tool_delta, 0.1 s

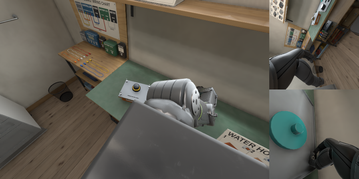R 533 698 473, 41 91 10, -22 -1 98, 3, tips 12 29 104, 13 52 104, 5 37 57, -8 34 52, -18 34 46. L -586 442 -198, -38 91 18, -42 0 -91, 56, tips 13 -5 105, 20 -74 106, 5 -74 106, -8 -34 55, -18 -33 50. Base. Head -60 53. Camera 1533, 0 80 60, 100 0 0

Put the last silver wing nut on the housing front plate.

R500500501500500500497t501508498i501492498m500500496r500500498l500501497 L500500500500500500501t500500500i500500500m500500500r500500500l500500500 B500500500
